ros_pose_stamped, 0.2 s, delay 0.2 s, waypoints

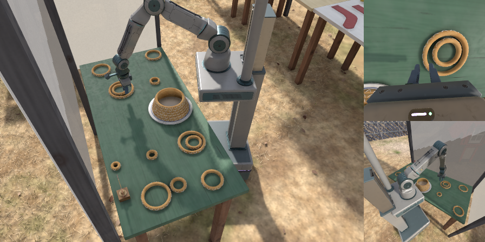R 595 35 64, 5 -10 -99, 45 -89 11, 24. Base. Camera 293 1309 1207, -2 -66 -75, -100 3 0
pose: {position: {x: 0.5945, y: 0.0348, z: 0.0636}, orientation: {x: 0.971, y: 0.233, z: 0.010, w: 0.054}}
gripper: {position: 0.0237}
base: {forward: 0.0000, left: 0.0000, turn_left: 0.000}

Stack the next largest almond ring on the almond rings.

pose: {position: {x: 0.6033, y: 0.0301, z: 0.0413}, orientation: {x: 0.971, y: 0.234, z: 0.016, w: 0.054}}
